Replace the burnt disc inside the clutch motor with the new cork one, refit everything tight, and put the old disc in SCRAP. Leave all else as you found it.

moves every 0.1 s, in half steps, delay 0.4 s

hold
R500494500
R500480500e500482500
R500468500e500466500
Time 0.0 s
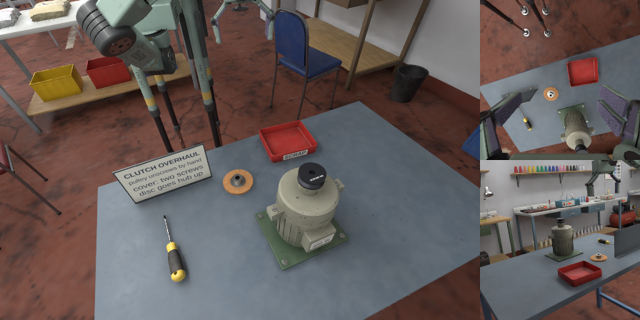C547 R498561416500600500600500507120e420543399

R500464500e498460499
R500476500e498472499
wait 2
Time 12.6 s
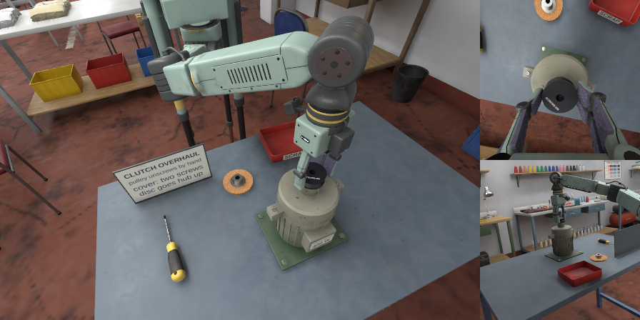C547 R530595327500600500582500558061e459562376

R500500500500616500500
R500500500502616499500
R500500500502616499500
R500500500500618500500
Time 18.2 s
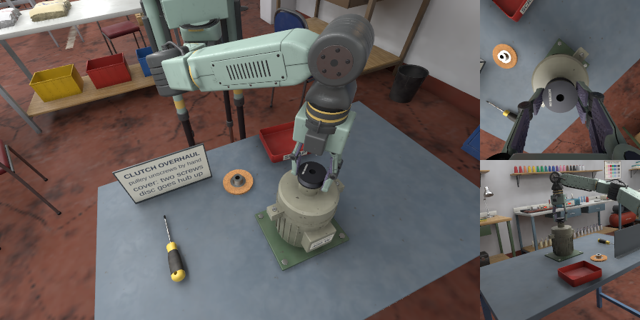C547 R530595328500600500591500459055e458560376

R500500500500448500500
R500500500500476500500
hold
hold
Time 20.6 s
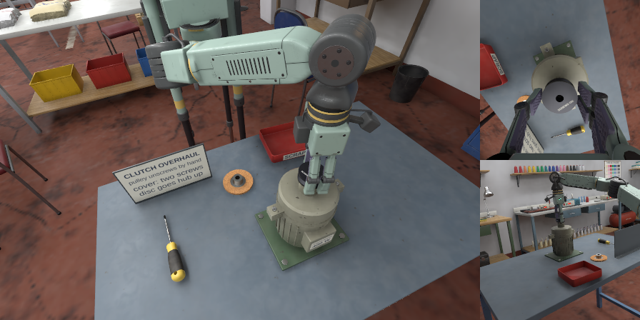C547 R530595327500600500489500401062e458556378

R500500500500618500500
R501500502500614500500
R500500500500618500500
R499500498500614500500
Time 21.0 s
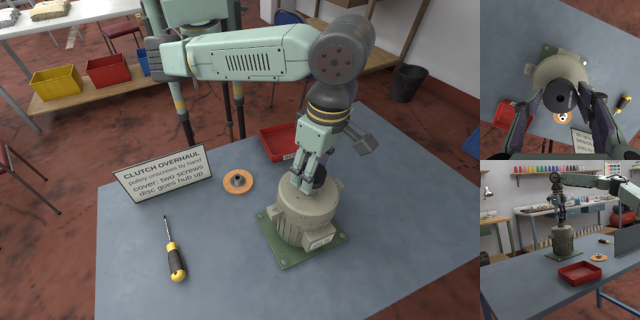C547 R530595328500600500420500441062e458553379

R500498500500616500500e501490504
R500500500500618500500e498500501
R500500500500616500500
R500500500500614500500e500500500
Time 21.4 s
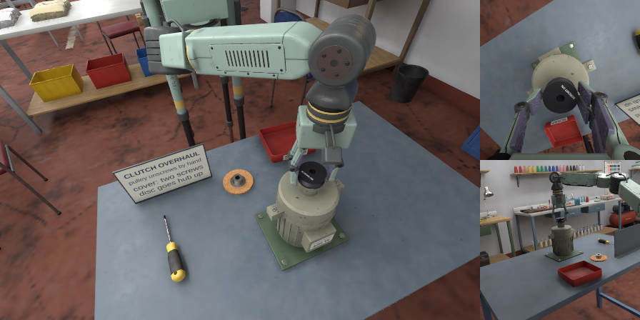C547 R530595328500600500402500520062e458550380

R501498502500614500500e499504498
R500500500500610500496
R499502498500582500500
R500500500500546500489
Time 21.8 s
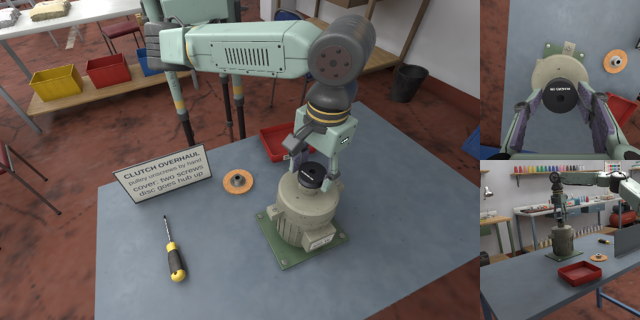C547 R530595327500600500450500586062e458549381

R500500500500524500500
hold
R500500500500492500500
R500500500500470500493
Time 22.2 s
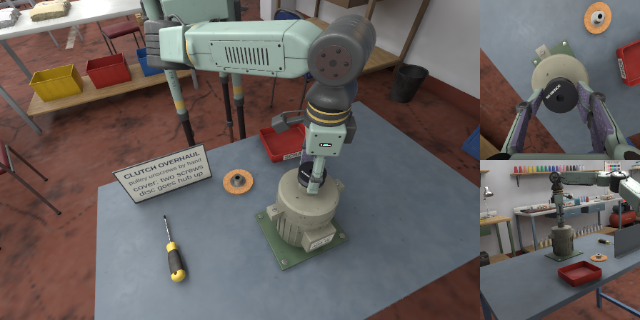C547 R530595327500600500520500598058e458548381

R500500500500434500504
R500500500500404500500
R500500500500388500500
R500500500500382500500
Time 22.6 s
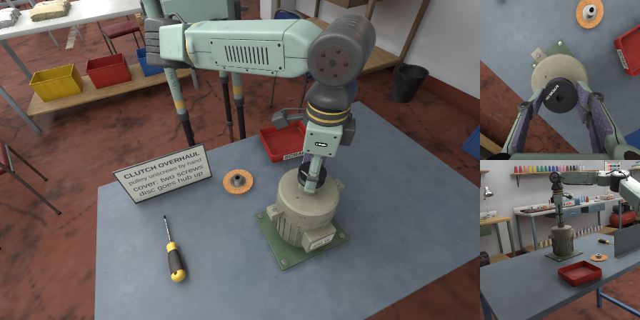C547 R530595328500600500528500596055e459548381

R500500500500384500500
R500500500500384500500
R500500500500386500500
R500500500500384500500
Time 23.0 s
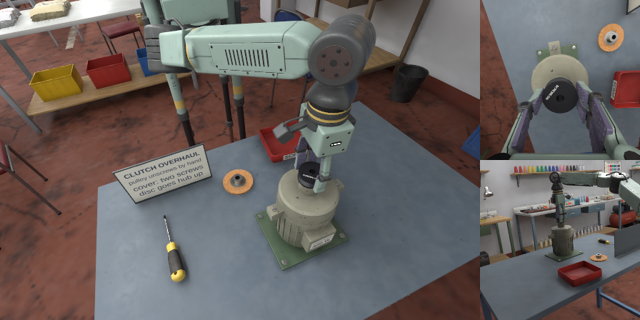C547 R530595328500600500468500595055e458550380

R502500499500382500500
R502500499500382500500
R502500499500384500500
R502500499500386500500
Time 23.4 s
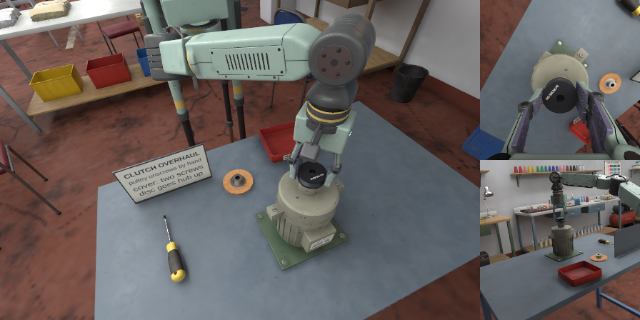C547 R530595328500600500409500541055e458553379

R502500499500386500500
R502500499500384500500
R502500499500384500500
R502500499500384497500
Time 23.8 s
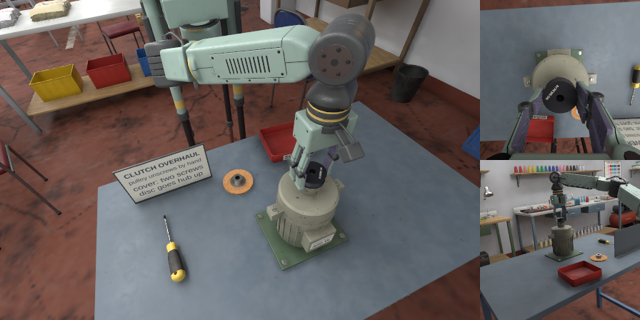C547 R530595328500600500409500459055e458556378

R502500499500384497500
R502500499502386499500
R502500499500386500500
R502500499500384500500e504498499
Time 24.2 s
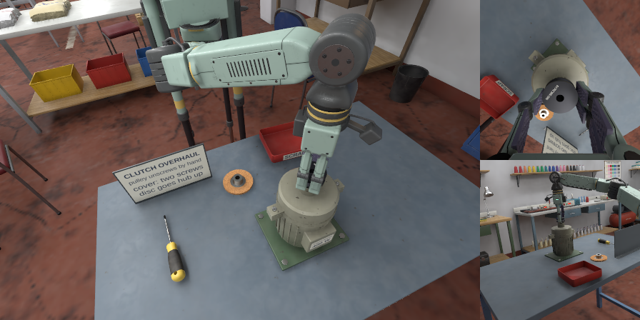C547 R530595328499600500469500405055e459558377

R502500499500384500500
R502500499500384500500
R502500499500382500500
R502500499500384500500
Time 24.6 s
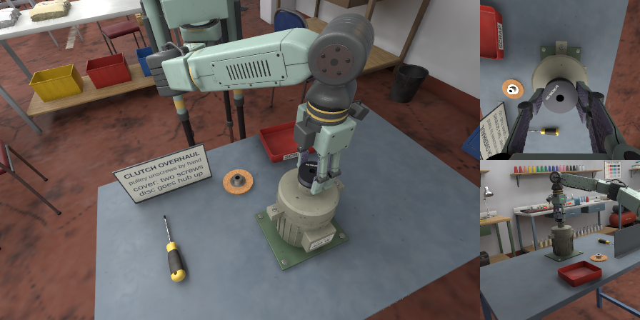C547 R530595328500600500549500413055e458560376

R502500499500384500500
R502500499500388500500
R502500499500416500500
R500500500500450500500
